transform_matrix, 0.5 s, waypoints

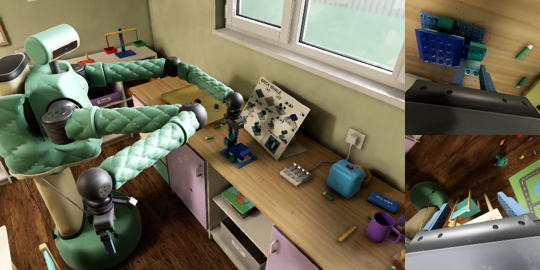R 259 -764 958, 0 0 -100, 0 -100 0, 110. L 846 -188 804, 0 0 -100, -35 94 0, 30. Camera 420 -1374 1712, 18 79 -58, 97 -24 -3
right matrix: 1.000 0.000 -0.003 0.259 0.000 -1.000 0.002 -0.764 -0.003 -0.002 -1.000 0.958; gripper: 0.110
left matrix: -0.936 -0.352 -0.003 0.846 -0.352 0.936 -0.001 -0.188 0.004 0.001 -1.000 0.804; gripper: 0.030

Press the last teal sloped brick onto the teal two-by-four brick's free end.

right matrix: 1.000 0.001 -0.002 0.259 0.001 -1.000 0.002 -0.763 -0.002 -0.002 -1.000 0.959
left matrix: -0.932 -0.361 -0.003 0.846 -0.361 0.932 0.006 -0.188 0.000 0.007 -1.000 0.802; gripper: 0.047
